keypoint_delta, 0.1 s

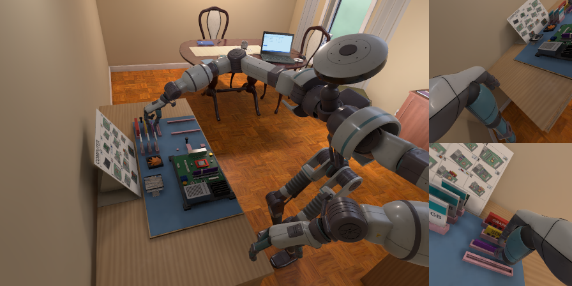R -317 882 1249, -8 100 -2, -97 -9 -21, 3, tips 22 42 153, 24 75 155, 9 54 93. L 254 713 364, 1 100 -1, 100 -1 -1, 119, tips 22 14 152, 30 -130 154, 6 -130 154. Base. Camera 949, 5 63 78, 100 -9 0

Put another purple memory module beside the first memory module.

R501501499503499503494499501t500501500m500500500 L500500500500500500500500500 B500500500
